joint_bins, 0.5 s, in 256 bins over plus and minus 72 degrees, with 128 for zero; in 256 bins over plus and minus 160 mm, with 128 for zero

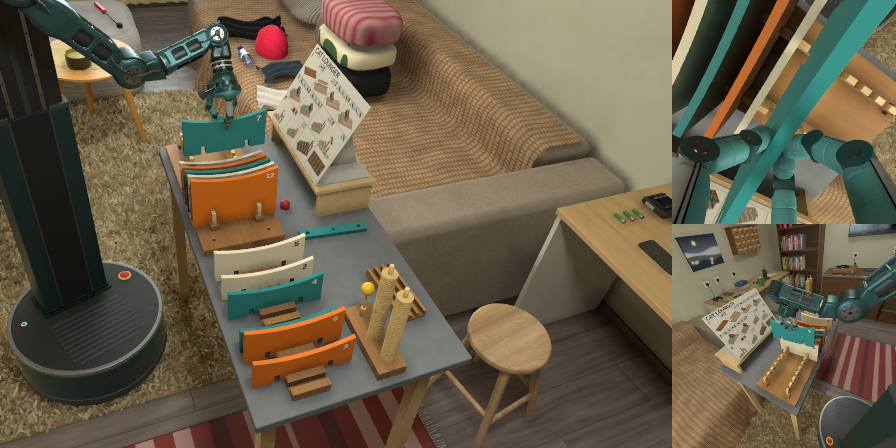R joints -81 35 73 -43 -109 -97, 227 454 1035, 1 -2 -100, -96 30 -2, 5, tips 0 -19 153, 6 4 148, -5 3 151. Torso joints 838. Base. Camera 1495 -444 2014, -49 57 -66, 69 72 11

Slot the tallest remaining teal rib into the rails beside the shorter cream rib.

126 123 112 132 141 147 12 128 128 128 128 128 128 128 128 128 128 128 128 128
